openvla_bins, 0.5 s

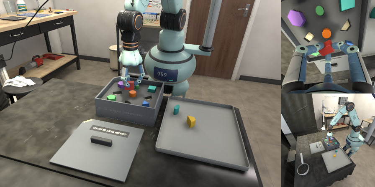R -43 -48 811, -2 86 50, 49 45 -75, 25, tips 0 -21 146, 17 10 145, -18 10 146. Base. Camera 1280, 3 -86 -51

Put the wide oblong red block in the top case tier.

84 135 168 130 87 102 19 128 129 127 128 128 128 128 128 128 128 128 128
